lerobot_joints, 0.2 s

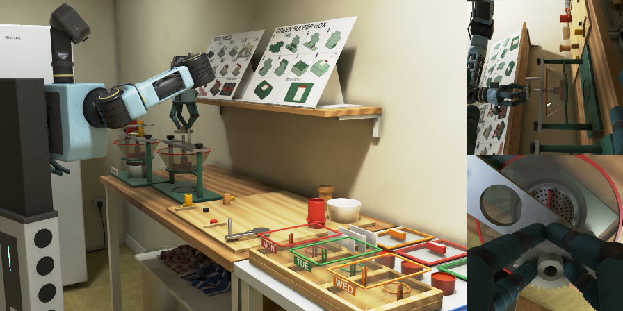R joints 116 27 -101 88 -67 92 -47, 482 -90 256, 0 0 -100, 28 -96 0, 0, tips 18 -6 130, 19 8 130, -19 23 131, -19 -14 131. L joints 72 129 -129 130 -13 76 39, 164 236 155, 21 -98 3, 3 -3 -100, 112, tips 19 66 131, 19 -66 131, -19 -66 131, -19 66 131. Torso joints 718. Base. Camera -824 -1454 448, 75 65 -16, 65 -76 -1
{"right_j1.pos": 115.9, "right_j2.pos": 27.5, "right_j3.pos": -100.7, "right_j4.pos": 88.3, "right_j5.pos": -67.2, "right_j6.pos": 92.3, "right_j7.pos": -47.0, "right_grip.pos": 0, "right_thumb_x.pos": 18.3, "right_thumb_y.pos": -5.6, "right_thumb_z.pos": 130.3, "right_index_x.pos": 18.6, "right_index_y.pos": 7.7, "right_index_z.pos": 130.2, "right_middle_x.pos": -18.6, "right_middle_y.pos": 23.1, "right_middle_z.pos": 131.0, "right_ring_x.pos": -18.6, "right_ring_y.pos": -13.5, "right_ring_z.pos": 131.1, "left_j1.pos": 71.8, "left_j2.pos": 129.2, "left_j3.pos": -128.7, "left_j4.pos": 130.2, "left_j5.pos": -12.9, "left_j6.pos": 76.1, "left_j7.pos": 39.4, "left_grip.pos": 100, "left_thumb_x.pos": 18.6, "left_thumb_y.pos": 66.1, "left_thumb_z.pos": 131.0, "left_index_x.pos": 18.6, "left_index_y.pos": -66.1, "left_index_z.pos": 131.1, "left_middle_x.pos": -18.6, "left_middle_y.pos": -66.1, "left_middle_z.pos": 131.1, "left_ring_x.pos": -18.6, "left_ring_y.pos": 66.1, "left_ring_z.pos": 131.0, "t1.pos": 718.2, "forward.pos": 0.0, "left.pos": 0.0, "turn_left.pos": 0.0}

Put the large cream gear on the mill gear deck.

{"right_j1.pos": 115.8, "right_j2.pos": 27.5, "right_j3.pos": -100.8, "right_j4.pos": 88.6, "right_j5.pos": -67.3, "right_j6.pos": 92.2, "right_j7.pos": -47.2, "right_grip.pos": 0, "right_thumb_x.pos": 18.3, "right_thumb_y.pos": -3.9, "right_thumb_z.pos": 129.6, "right_index_x.pos": 18.6, "right_index_y.pos": 4.2, "right_index_z.pos": 128.6, "right_middle_x.pos": -18.6, "right_middle_y.pos": 18.3, "right_middle_z.pos": 129.7, "right_ring_x.pos": -18.6, "right_ring_y.pos": -8.6, "right_ring_z.pos": 129.5, "left_j1.pos": 71.8, "left_j2.pos": 129.3, "left_j3.pos": -128.6, "left_j4.pos": 130.3, "left_j5.pos": -13.0, "left_j6.pos": 76.1, "left_j7.pos": 39.5, "left_grip.pos": 100, "left_thumb_x.pos": 18.6, "left_thumb_y.pos": 66.1, "left_thumb_z.pos": 131.0, "left_index_x.pos": 18.6, "left_index_y.pos": -66.1, "left_index_z.pos": 131.1, "left_middle_x.pos": -18.6, "left_middle_y.pos": -66.1, "left_middle_z.pos": 131.1, "left_ring_x.pos": -18.6, "left_ring_y.pos": 66.1, "left_ring_z.pos": 131.0, "t1.pos": 718.2, "forward.pos": 0.0, "left.pos": -0.1, "turn_left.pos": 0.0}
